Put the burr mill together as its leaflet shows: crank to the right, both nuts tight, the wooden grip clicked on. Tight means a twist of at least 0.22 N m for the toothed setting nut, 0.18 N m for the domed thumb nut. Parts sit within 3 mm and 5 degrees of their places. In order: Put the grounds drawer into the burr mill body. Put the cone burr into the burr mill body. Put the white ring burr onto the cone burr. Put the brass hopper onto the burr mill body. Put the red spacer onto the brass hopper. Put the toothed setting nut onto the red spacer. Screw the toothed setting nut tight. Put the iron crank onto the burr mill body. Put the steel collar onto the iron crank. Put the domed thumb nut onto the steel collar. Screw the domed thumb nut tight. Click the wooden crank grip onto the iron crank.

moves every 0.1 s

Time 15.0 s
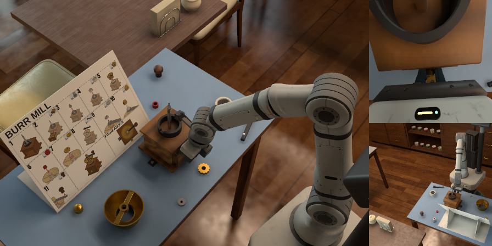C553 R505806445486598513563499577019e579689408

R492500507
R496500504
hold
hold
R500500500500500500515
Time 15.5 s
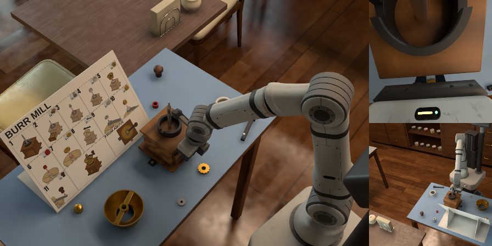C553 R504806447485598513563499577019e577689409

hold
hold
hold
hold
hold
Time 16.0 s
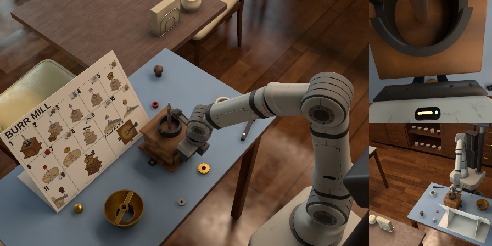C553 R504807447485598513563499577030e577689409

hold
hold
R500498500
R502489498
R503479497
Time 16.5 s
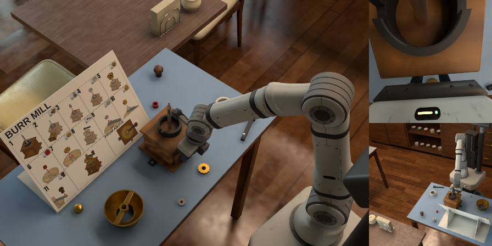C553 R504805446486598513563499577034e578689409

R505467496
R507459499500499500510
R511454507
R514453517501498501500
